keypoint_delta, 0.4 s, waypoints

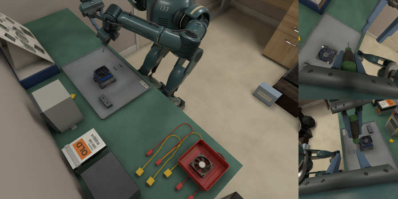R -243 548 845, 46 71 -54, -76 -1 -65, 48. L -213 567 753, -35 85 40, 59 -13 80, 29. Base. Camera 778, -1 82 58, 100 1 0

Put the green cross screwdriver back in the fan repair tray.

R500500500 L537534509449468503511480549 B500500500
